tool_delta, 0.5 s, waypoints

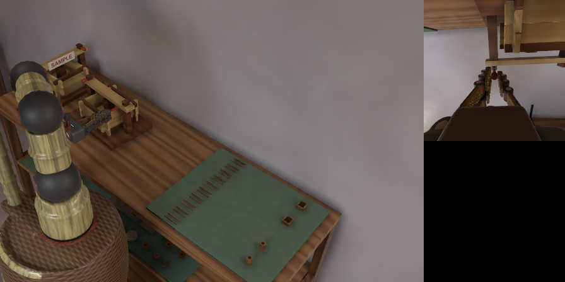R -376 1184 1490, 69 -1 72, -72 0 69, 15. Base. Camera 2161, 3 66 75, 100 -5 0

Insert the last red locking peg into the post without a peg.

R499499513500502500494 B500500500
